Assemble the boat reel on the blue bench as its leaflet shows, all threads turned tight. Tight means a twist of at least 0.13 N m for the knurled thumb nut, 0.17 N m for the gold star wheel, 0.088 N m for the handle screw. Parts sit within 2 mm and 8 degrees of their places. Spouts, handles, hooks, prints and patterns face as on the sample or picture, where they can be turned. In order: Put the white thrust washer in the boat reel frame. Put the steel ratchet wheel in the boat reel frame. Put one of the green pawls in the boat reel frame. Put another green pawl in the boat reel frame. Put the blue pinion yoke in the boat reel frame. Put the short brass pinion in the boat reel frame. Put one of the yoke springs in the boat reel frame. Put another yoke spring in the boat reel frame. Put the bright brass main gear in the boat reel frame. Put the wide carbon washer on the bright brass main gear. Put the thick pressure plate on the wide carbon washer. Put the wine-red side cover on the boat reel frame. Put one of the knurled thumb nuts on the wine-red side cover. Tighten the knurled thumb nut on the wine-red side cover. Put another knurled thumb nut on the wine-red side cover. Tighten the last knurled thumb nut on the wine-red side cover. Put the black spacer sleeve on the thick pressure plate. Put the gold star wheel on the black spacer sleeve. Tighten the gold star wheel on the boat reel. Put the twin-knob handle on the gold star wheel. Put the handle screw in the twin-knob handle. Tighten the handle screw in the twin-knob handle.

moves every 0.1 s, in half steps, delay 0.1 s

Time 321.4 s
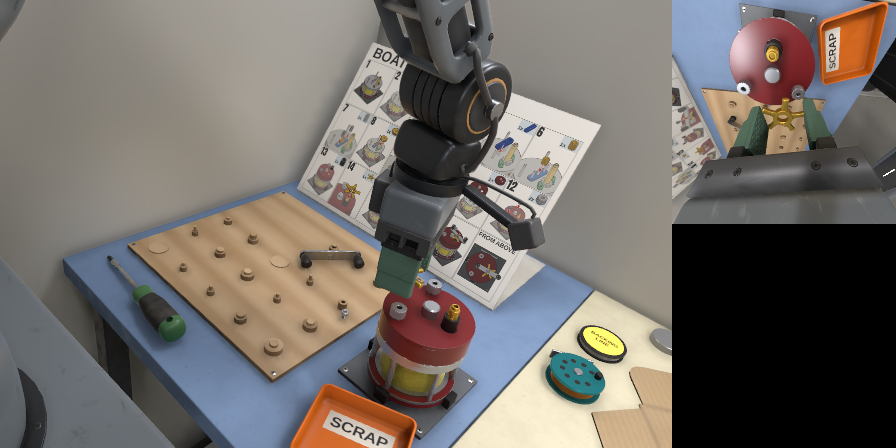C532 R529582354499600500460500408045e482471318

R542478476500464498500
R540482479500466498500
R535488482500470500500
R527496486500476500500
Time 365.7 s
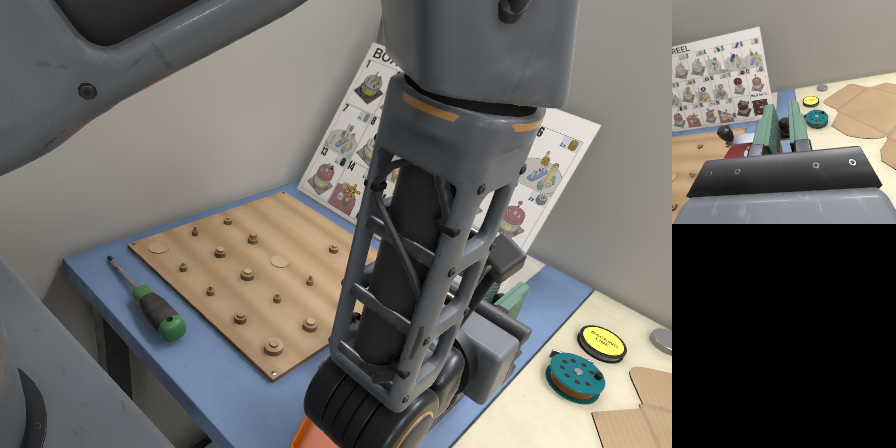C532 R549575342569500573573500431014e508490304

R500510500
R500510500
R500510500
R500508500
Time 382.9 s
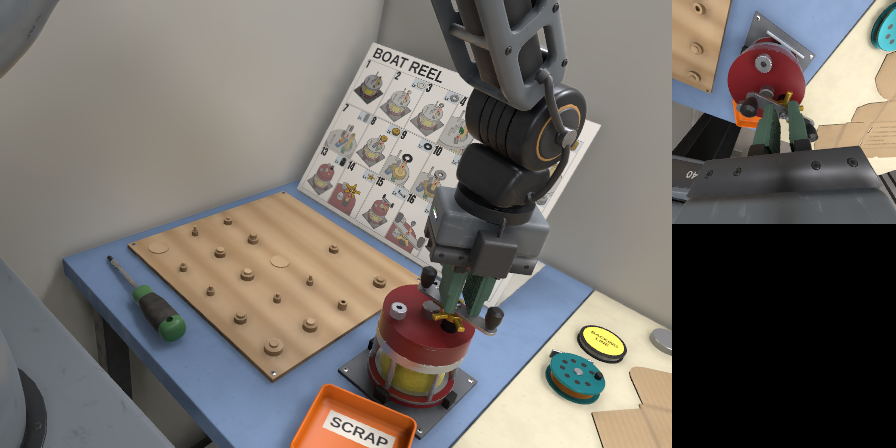C532 R541584348500600499600500508014e489475316

R500500500500398502500
R500500500500398502500
R500500500500396500500
R500500500500396500500
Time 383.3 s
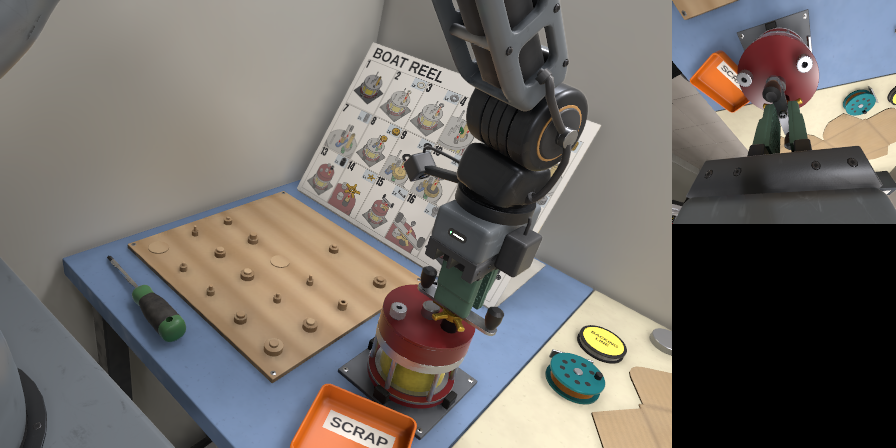C532 R541584348500600500572500569014e489475316

R500500500500398500500
R500502500500398500500
R500500500500396500500
R500500500500396500500
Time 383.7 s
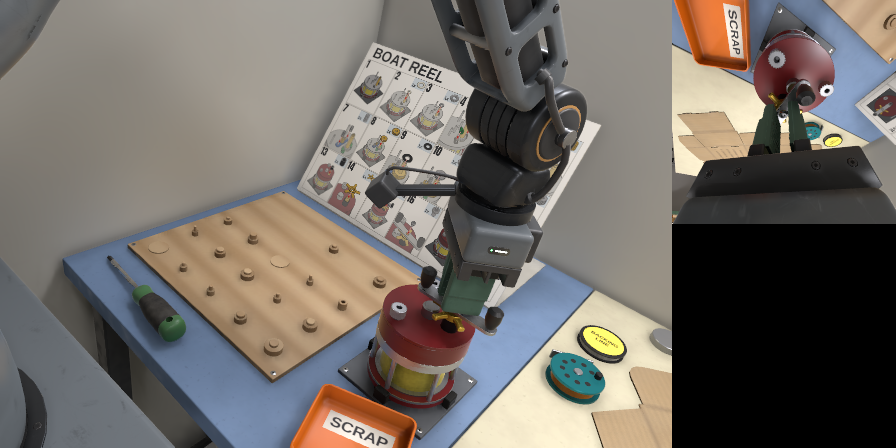C532 R541584348500600500493500600014e489475316

R500500500500398500500
R500500498500398500500
R500500500500396500500
R500500500500398500500
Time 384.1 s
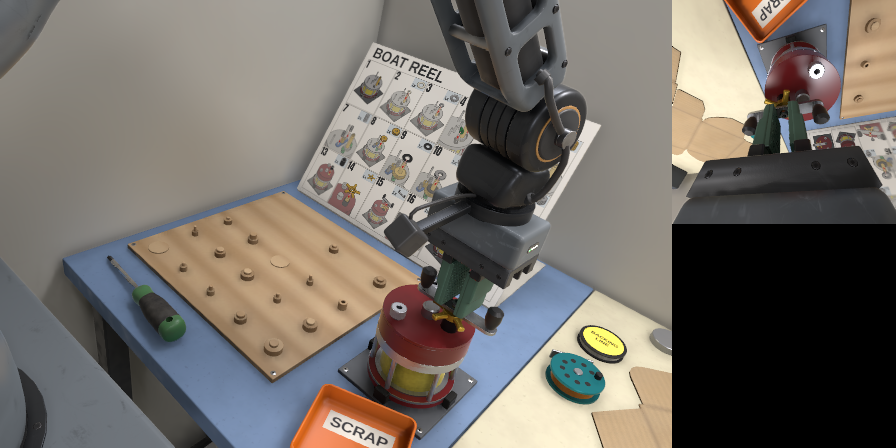C532 R541584348500600500424500566014e489475316

R500500500500398500500
R500500500500396500500
R500500500500396500500
R500500500500398500500
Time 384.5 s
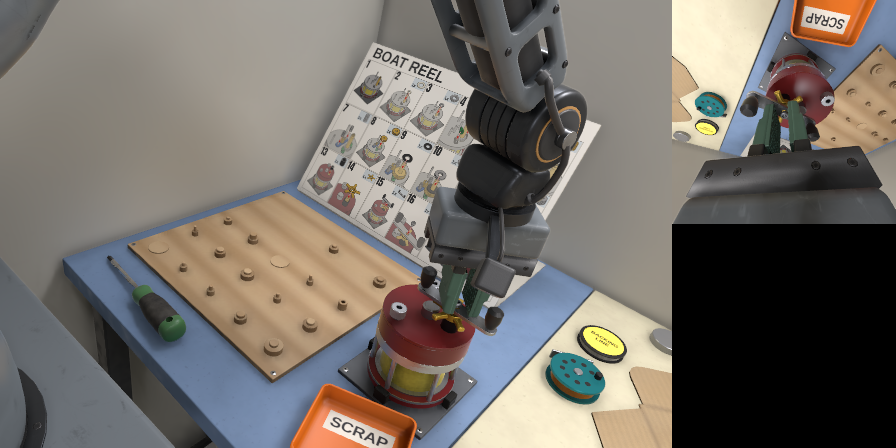C532 R541584348500600500400500493014e489475316

R500500500500398500500
R500500500500398500500
R500500500500398500500
R500500500500396500500
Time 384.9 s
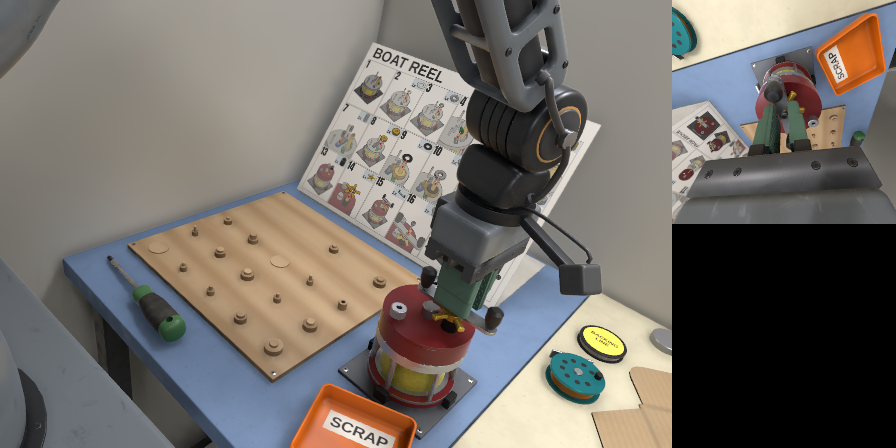C532 R541584348500600500434500425014e489475316

R500500500500396500500
R500500500500398500500
R500500500500404500500
R500500500500440500500
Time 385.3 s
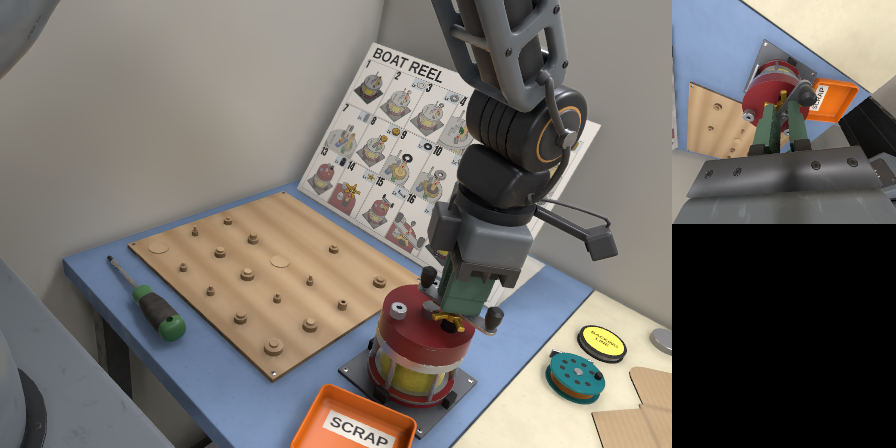C532 R541584348500600500496500400014e489475316

R500500500500480500500
hold
R500500500500500500493
hold
hold
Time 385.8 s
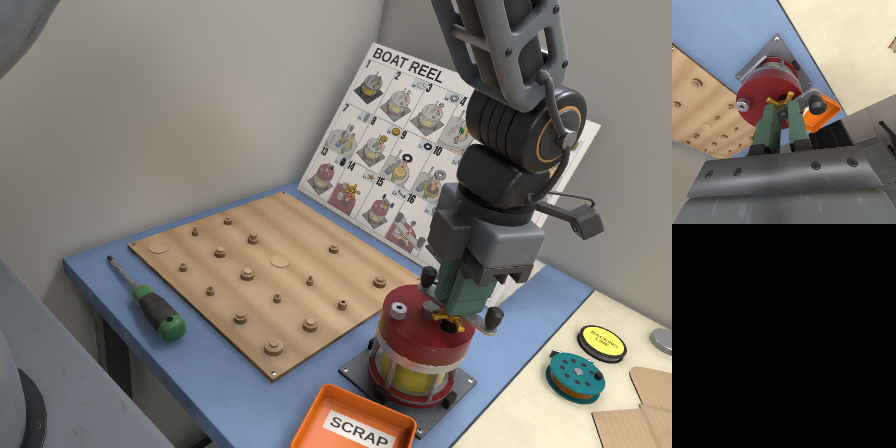C532 R541584348500600500532500405014e489475316

hold
hold
hold
R500500500500508500497
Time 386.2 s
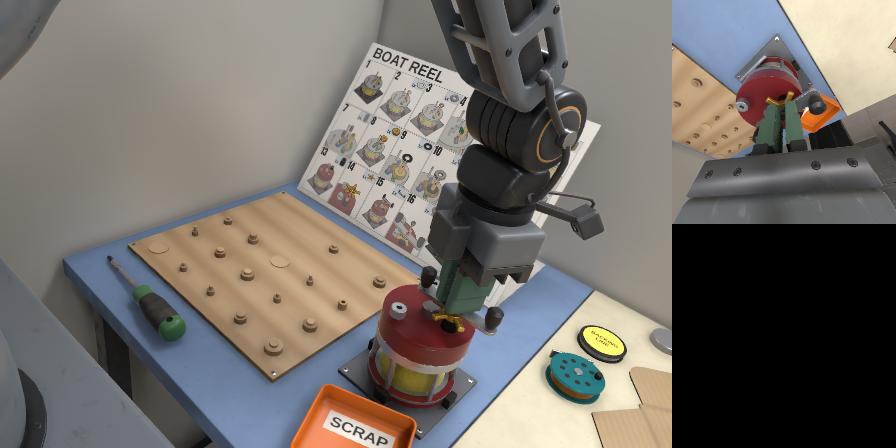C532 R541584348500600500532500405009e489475316

R500500500500546500500
R500500500500588500500
R500500500500606500500
R500500500500610500500
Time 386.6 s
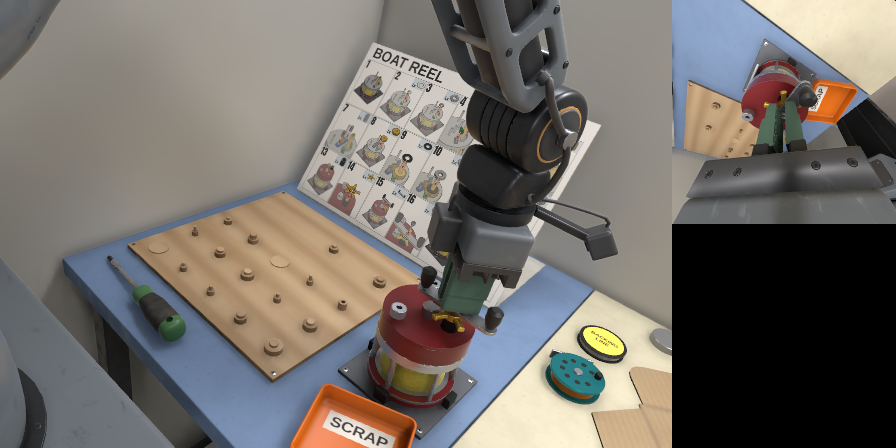C532 R541584347500600500488500401008e489475316

R500500502500610500500
R500500502500610500500
R500500502500610500500
R500500502500610500500
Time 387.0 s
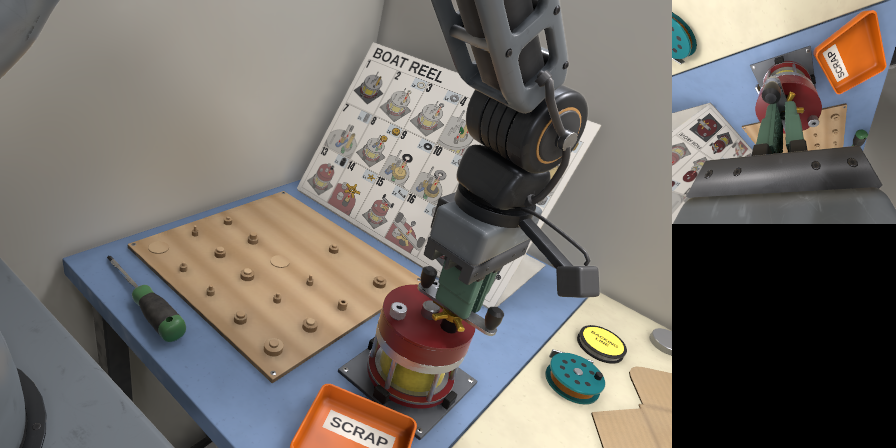C532 R541584347500600500425500434008e489475316

R500500502500610500500
R500500502500610500500
R500500502500610500500
R502500502500610500500
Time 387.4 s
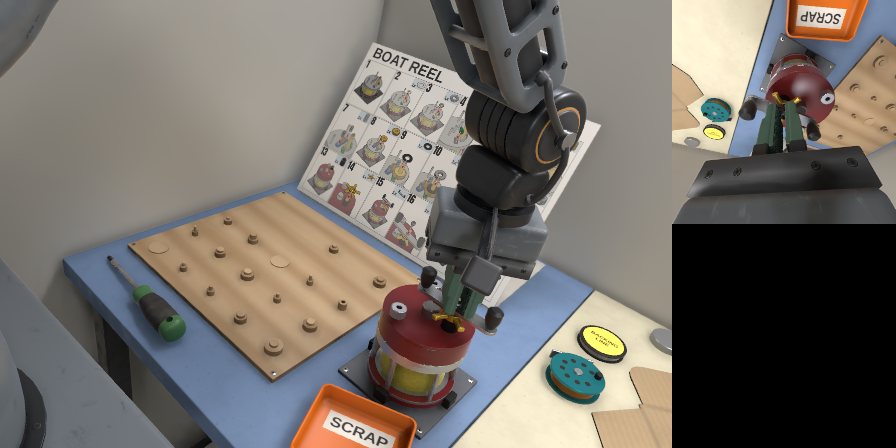C532 R541584347500600500402500522008e489475316

R502500502500610500500
R502500502500610500500
R502500502500610500500
R502500502500610500500
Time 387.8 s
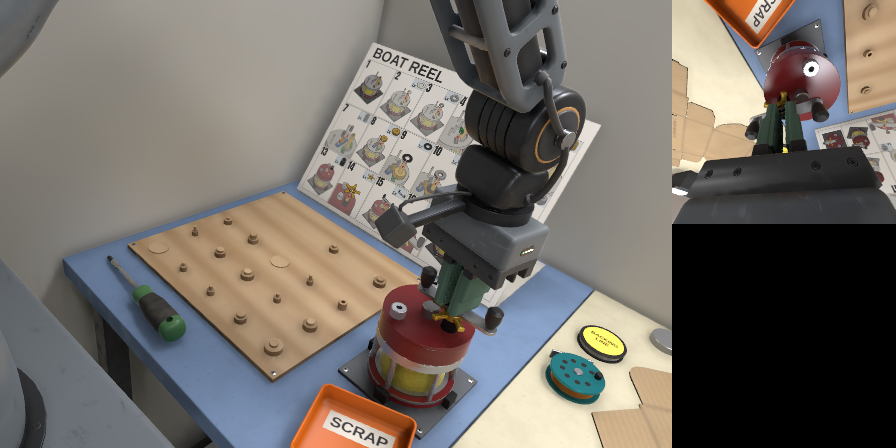C532 R541584347500600500442500581008e489475316

R502500502500610498500
R502500502500610498500
R502500502500610500500
R502500502500610500500
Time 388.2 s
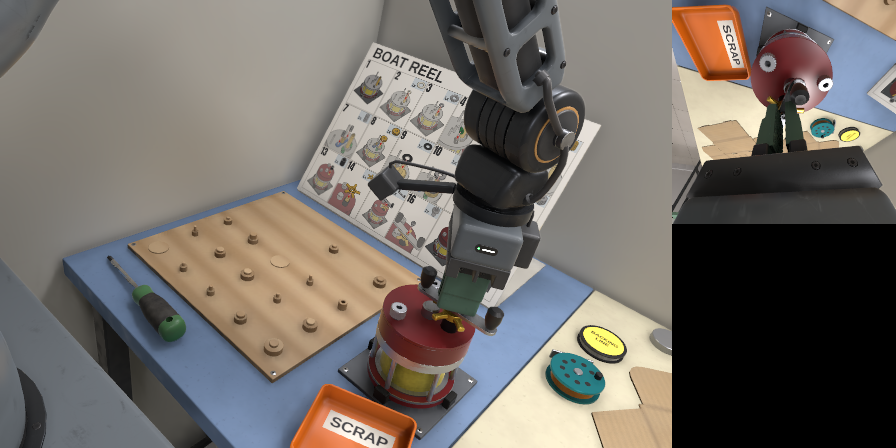C532 R541584348500600500531500595008e489475316

R502500502500610498500
R502500500500610498500
R502500500500610500500
R502500500500610500500
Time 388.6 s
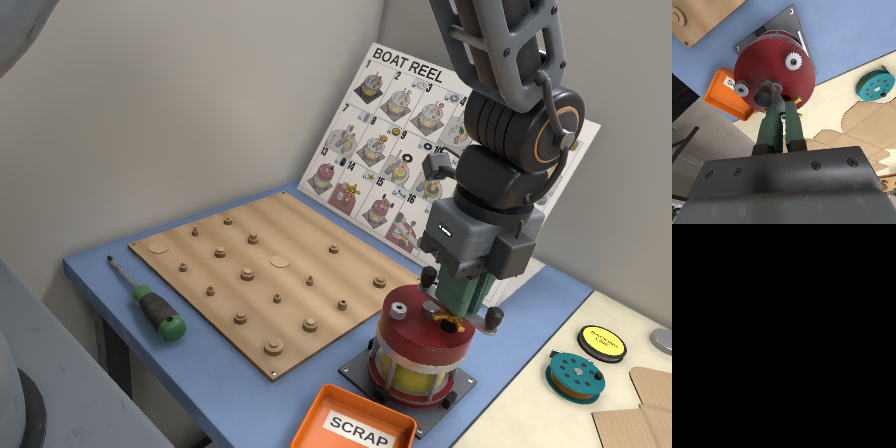C532 R541584348500600500592500540008e489475316

R502500500500610500500
R502500500500610500500
R502500500500610500500
R502500500500602500500
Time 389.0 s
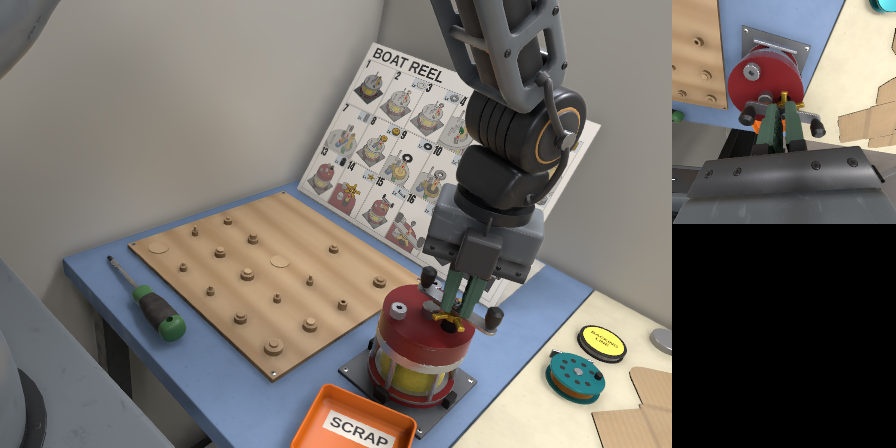C532 R541584348500600500591500459008e489475316

R500500500500564500500
hold
hold
R500500500498500500500
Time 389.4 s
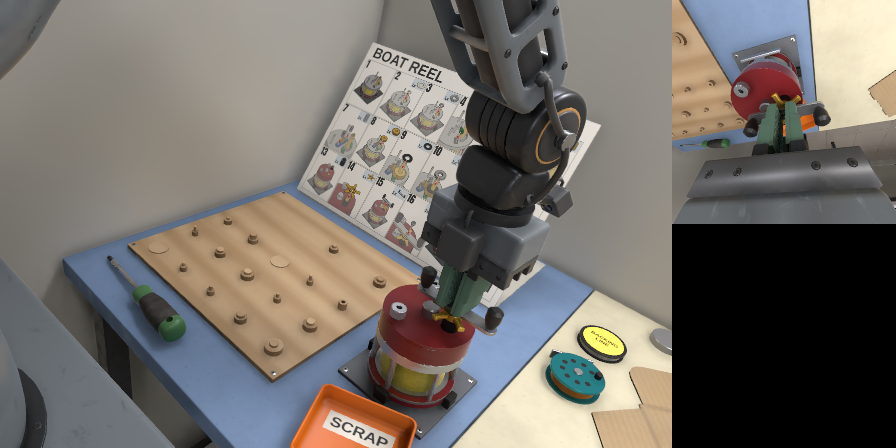C532 R541584348500600500569500428008e489475316

hold
hold
R500498500500500500506
R500498500500492500500
R500496500500452500500
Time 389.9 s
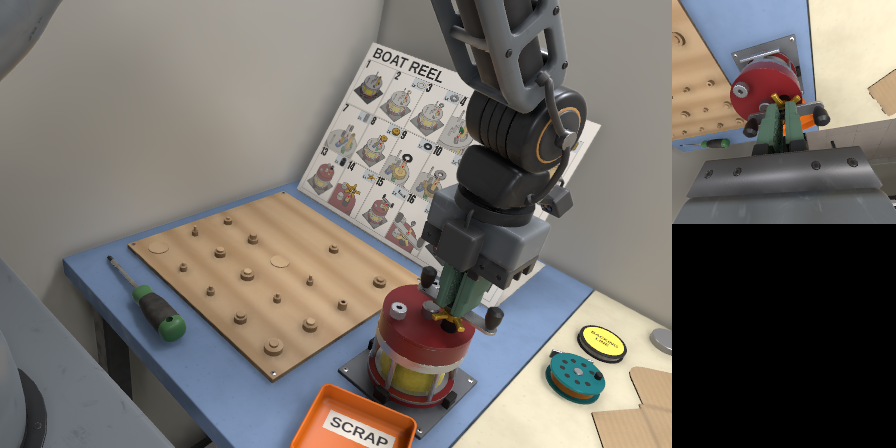C532 R541584348500600499569500427008e489475316

R500498500500412500500
R500500500500394500500
R500500500500390500500
R500500500500390500500
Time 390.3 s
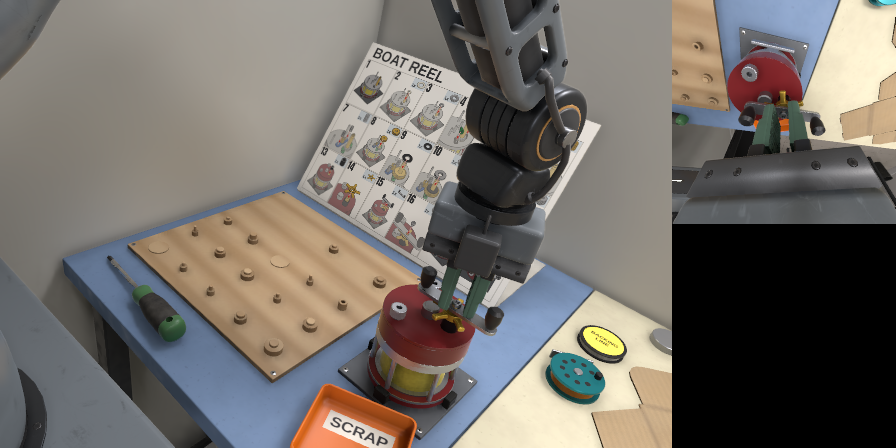C532 R541584348500600499597500474014e489475316

R500500500500390500500
R500500500500390502500
R500500500500390502500
R500502500500390500500
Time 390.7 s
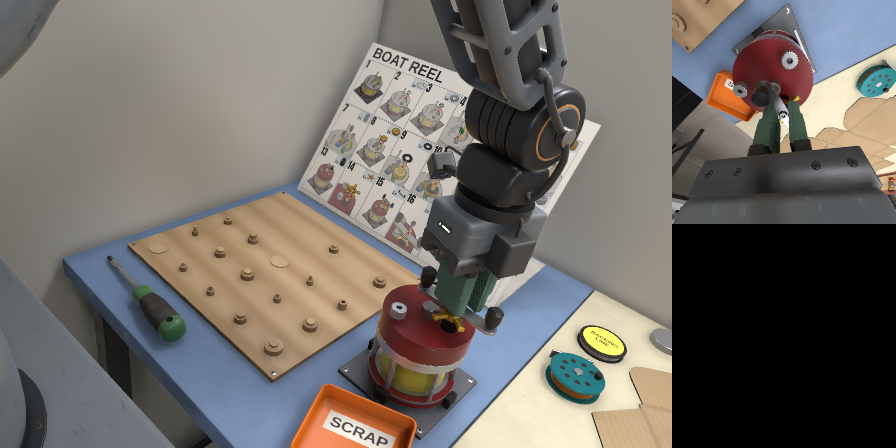C532 R541584348500600499584500555014e489475316

R500500500500390500500
R500500500500390500500
R500500500500390500500
R500500498500390500500
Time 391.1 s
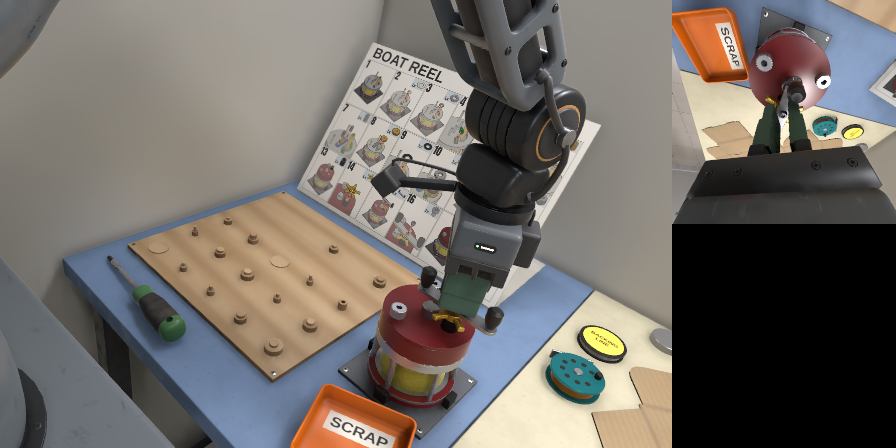C532 R541584348500600500516500599014e489475316

R500500500500390500500
R500500500500390500500
R500500500500390500500
R500500500500390500500
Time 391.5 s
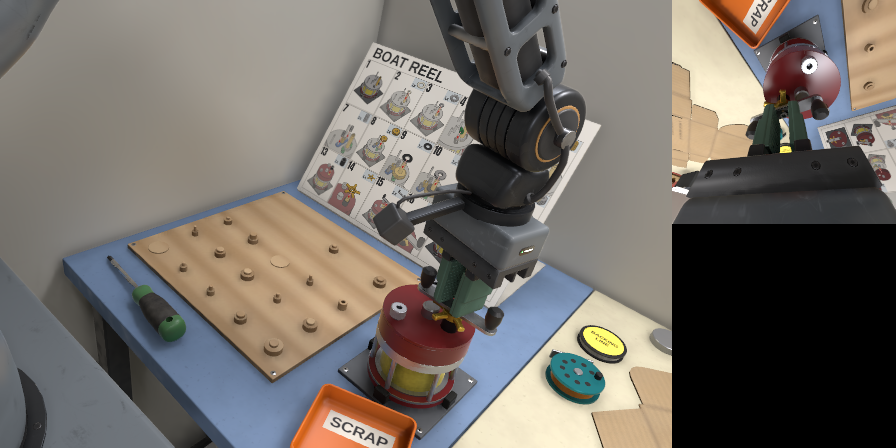C532 R541584348500600500437500578014e489475316

R500500500500390500500
R500500500498390500500
R500500500498390500500
R500500500500390500500
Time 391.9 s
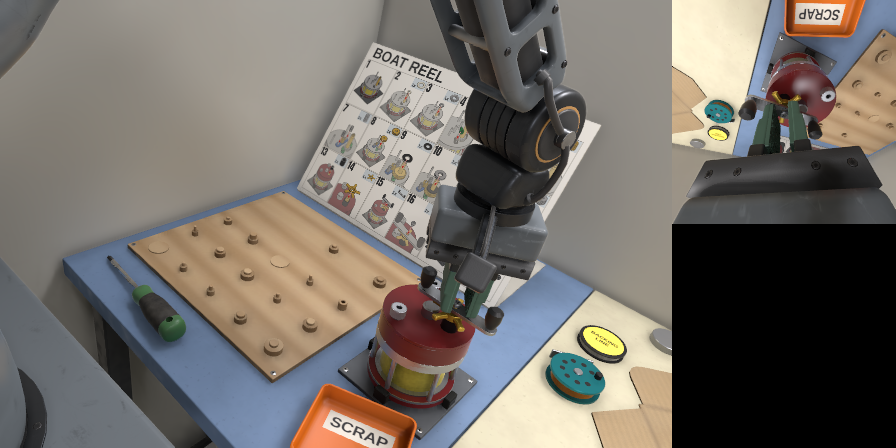C532 R541584348500600500400500506014e489475316

R500500500500390500500
R500500500500390500500
R500500500500390502500
R500500500500390500500
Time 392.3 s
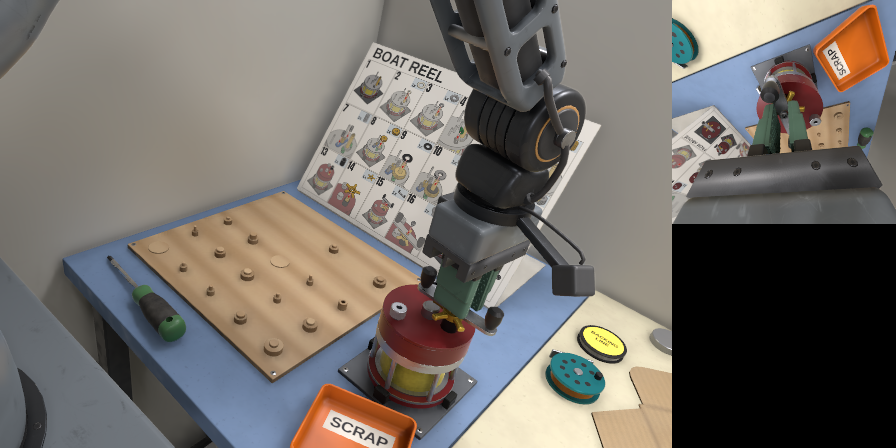C532 R541584348500600500429500430014e489475316

R500500500500390500500
R500500500500390500500
R500502500500396500500
R500500500500436500500
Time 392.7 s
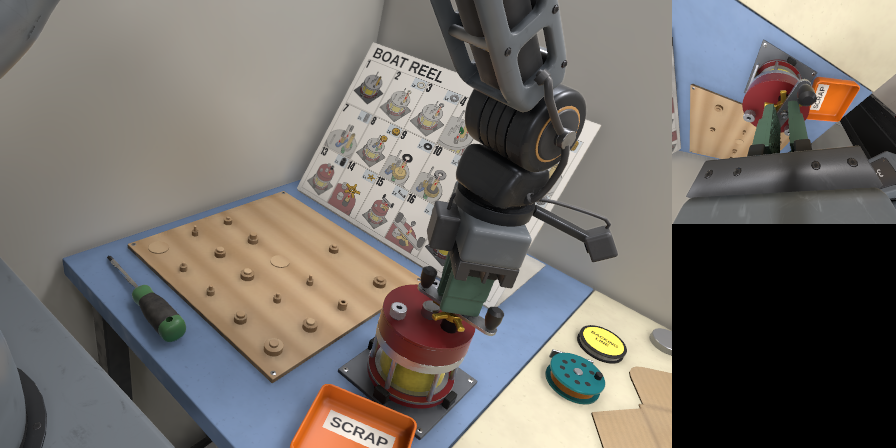C532 R541584348500600500504500400014e489475316

R500500500500478500500
hold
R500500500500500500492
hold
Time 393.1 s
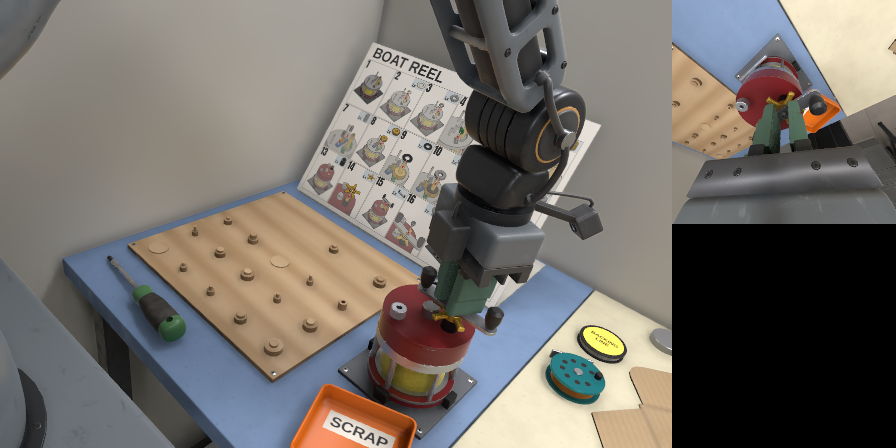C532 R541584348500600500533500406014e489475316

hold
hold
hold
hold
R500500500500508500500
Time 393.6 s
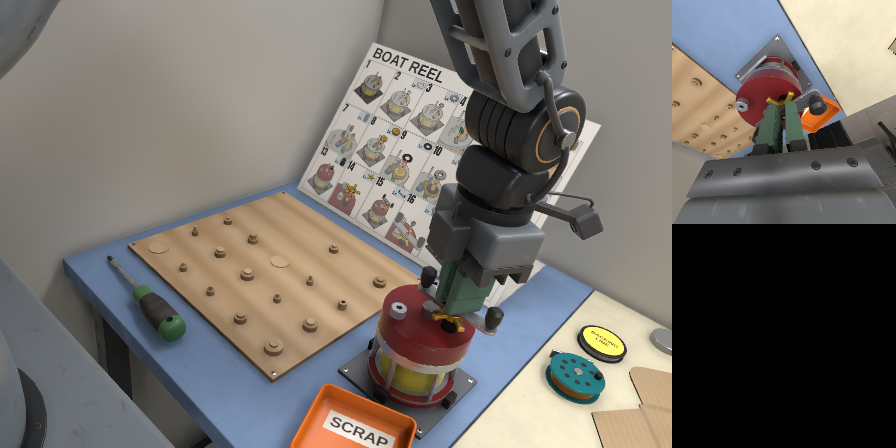C532 R541584348500600500533500406009e489475316

R500500500500546500500
R500500500500588500500
R500500500500606500500
R500500500500610500500
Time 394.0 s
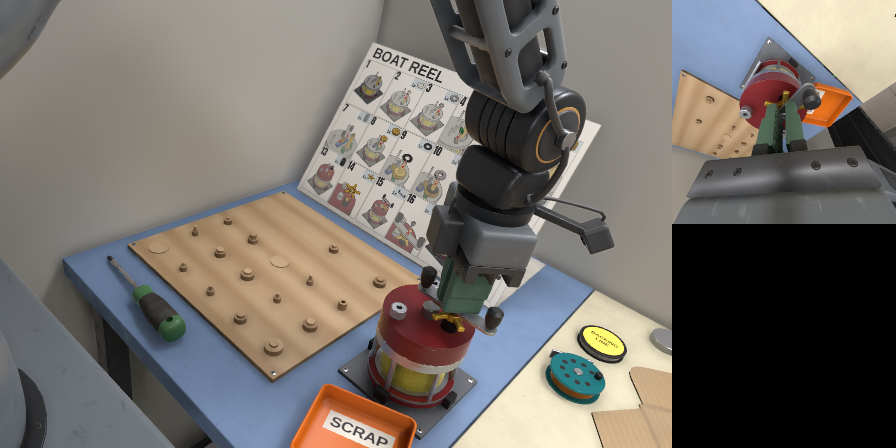C532 R541584347500600500499500400009e489475316

R500500500500612500500
R500500502500610500500
R500500502500610500500
R500500502500610500500
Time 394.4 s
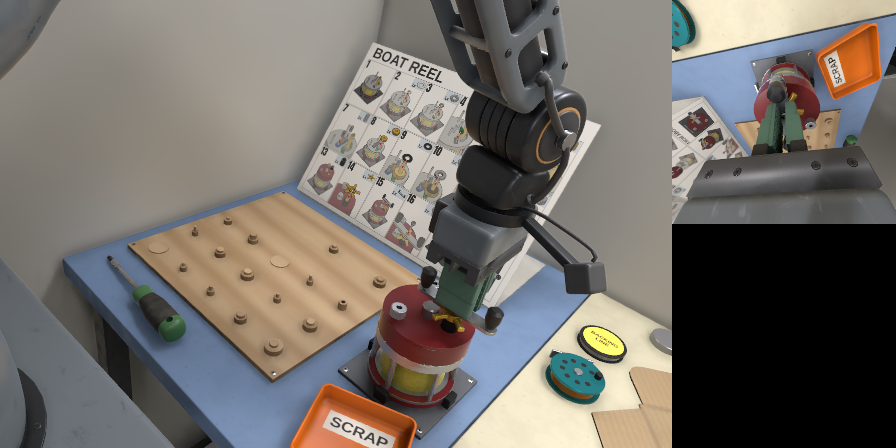C532 R541584347500600500432500426009e489475316

R500500502500610500500
R500500502500610500500
R500500502500610500500
R500500502500610500500
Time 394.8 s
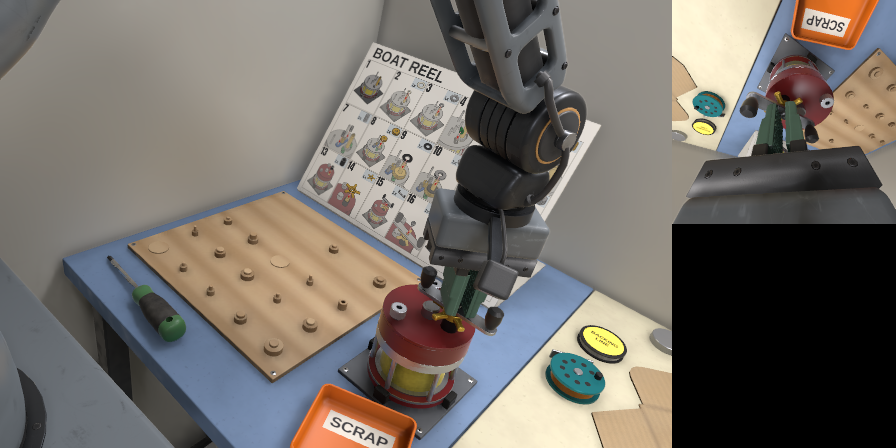C532 R541584347500600500401500511009e489475316

R502500502500610500500
R502500502500610500500
R502500502500610498500
R502500502500610498500
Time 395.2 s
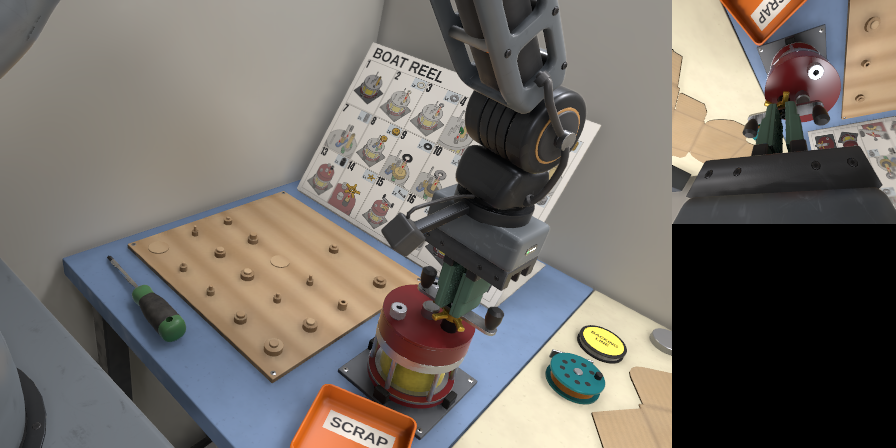C532 R541584347500600500433500574009e489475316

R502500502500610500500
R502500502500610500500
R502500502500610498500
R502500502500610498500
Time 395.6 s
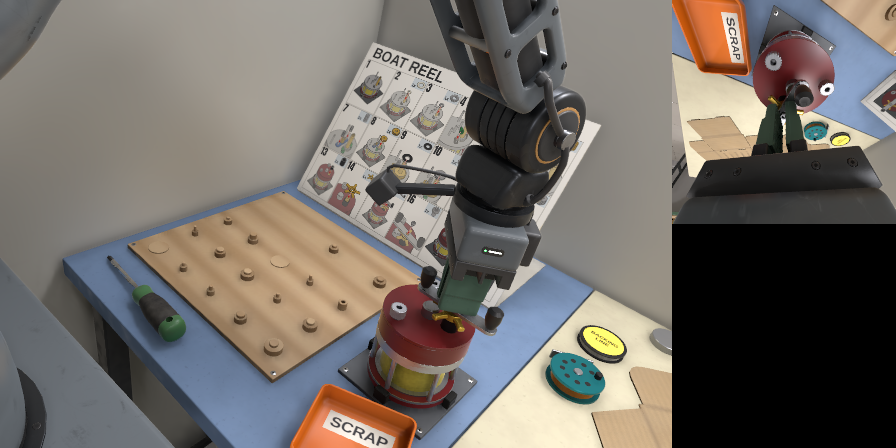C532 R541584348499600499521501598009e489475316

R502500500502610498500
R502500500502610498500
R502500500500610500500
R502500500500610500500
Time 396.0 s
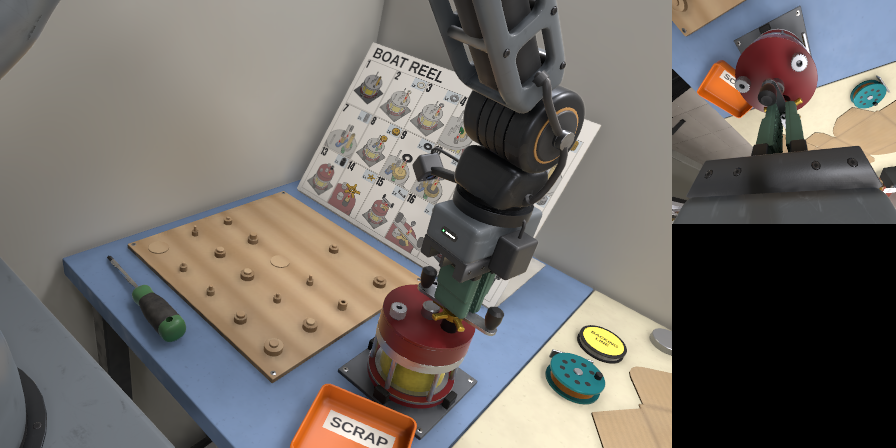C532 R541584348500600500587500550009e489475316

R502500500500610500500
R502500500500610500500
R502500500500610500500
R500500500500602498500
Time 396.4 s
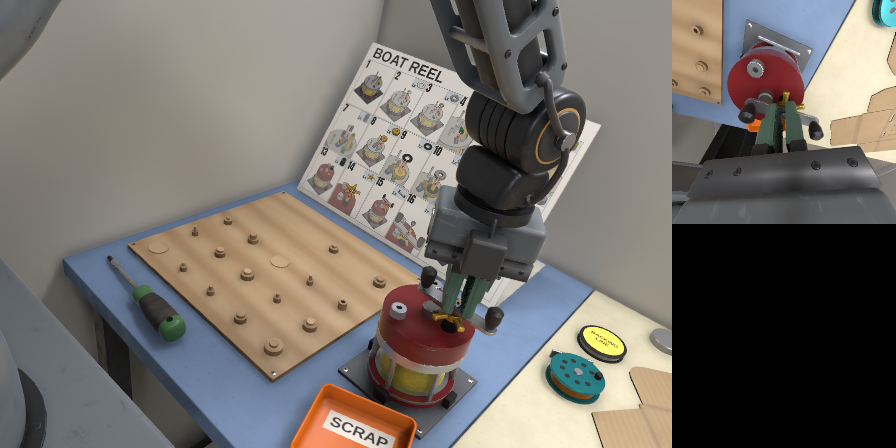C532 R541585348500600500598500479009e489475316

R500500500500564498500
R500500500500522500500
hold
hold
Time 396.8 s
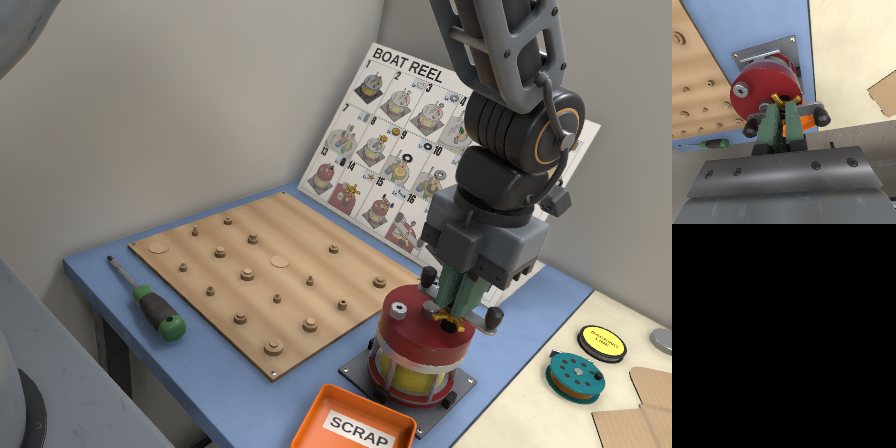C532 R541585348500600500569500428009e489475316

R500498500500500500506
R500498500500492500500
R500498500500454500500
R500498500500414500500
R500498500500396500500
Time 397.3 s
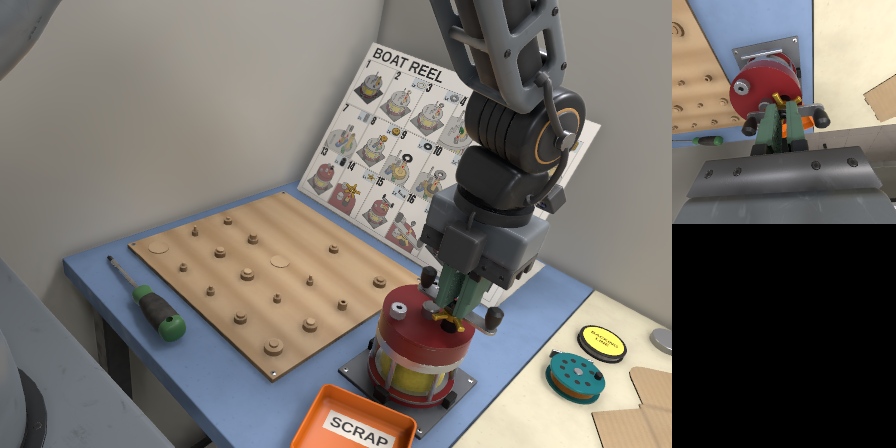C532 R541585348500600500574500433010e489475316

R500500500500394500500
R500500500500394500500
R500500500500392500500
R500500500500392500500
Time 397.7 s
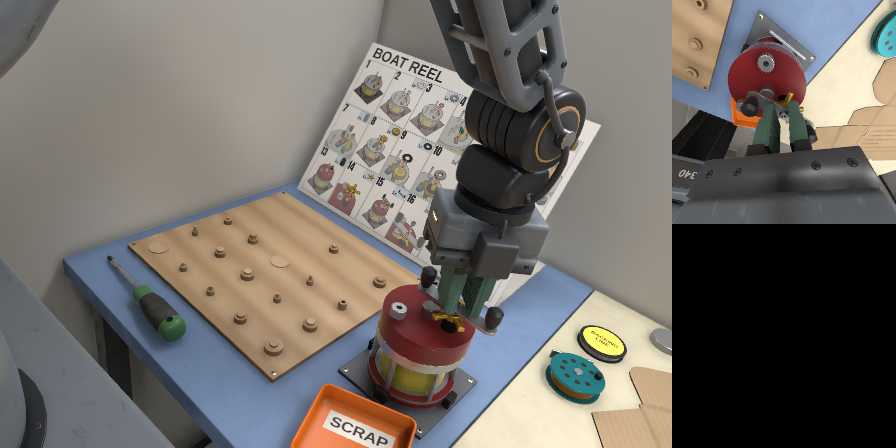C532 R541584348500600500599500514015e489475316

R500500500500394500500
R500500500500394500500
R500500500498392500500
R500500500498392500500
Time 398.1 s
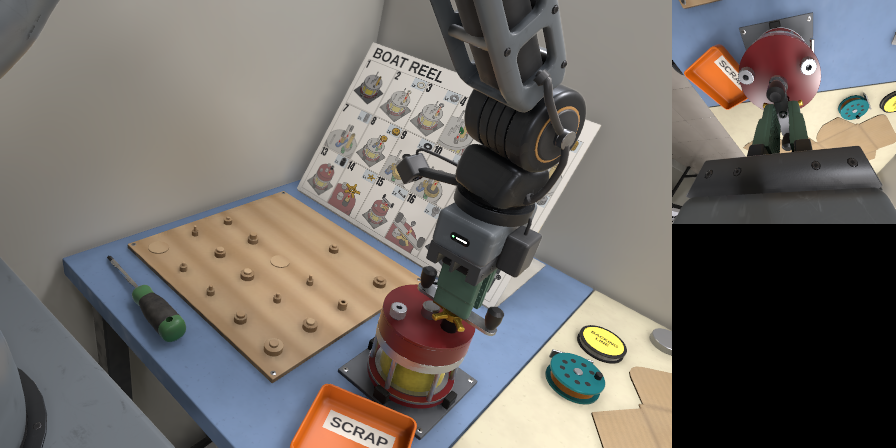C532 R541584348500600500558500581015e489475316

R500502500500394500500
R500502498500394502500
R500500498500392502500
R500500500500392500500
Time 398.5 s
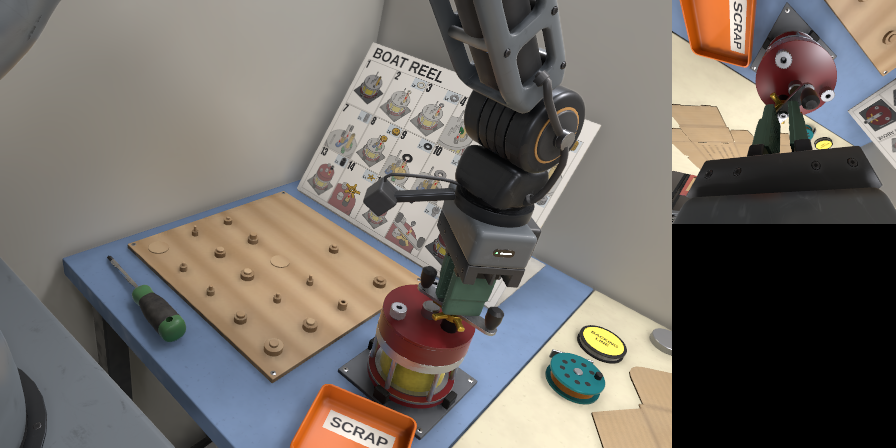C532 R541584348500600500481500598015e489475316

R500500500500394500500
R500500500500394500500
R500500500500394500500
R500500500500392500500
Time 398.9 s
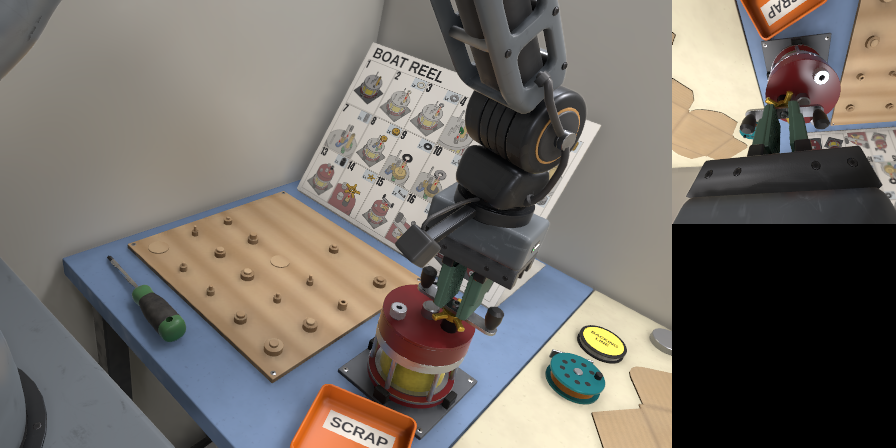C532 R541584348500600500416500554015e489475316

R500500500500392500500
R500500500500394500500
R500500500500394500500
R500500500500392500500
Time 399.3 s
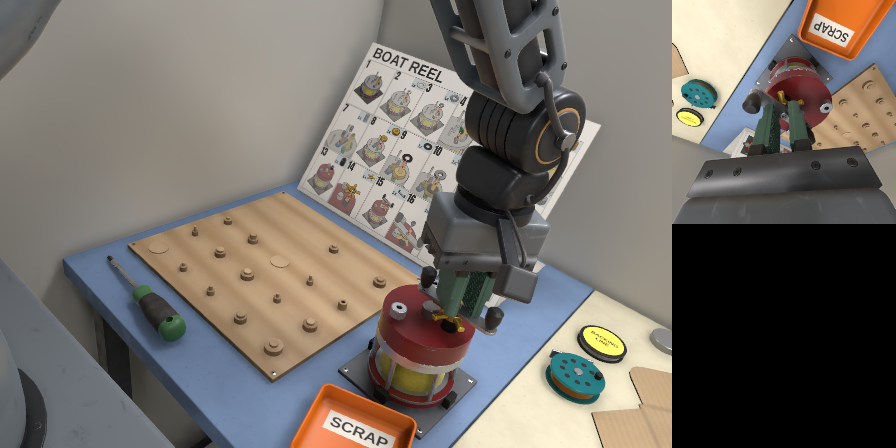C532 R541585347500600500403500476015e489475316

R500500500500400500500
R500500500500438500500
hold
hold
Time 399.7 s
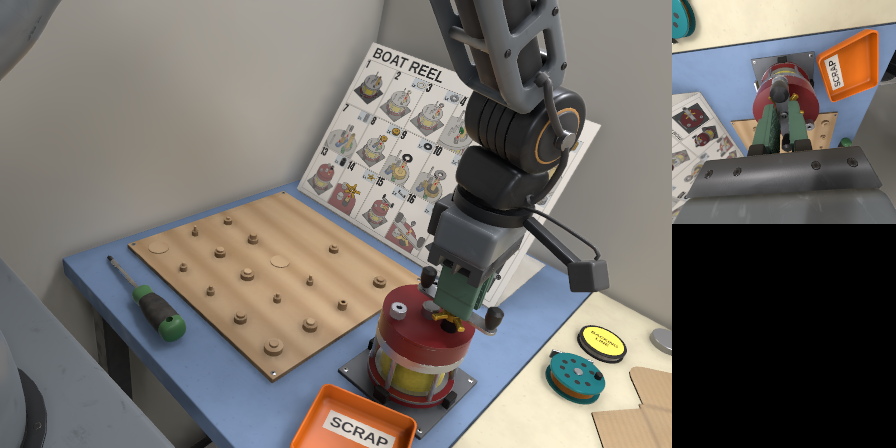C532 R541585348500600500439500421015e489475316

R500500500500500500486
hold
hold
hold
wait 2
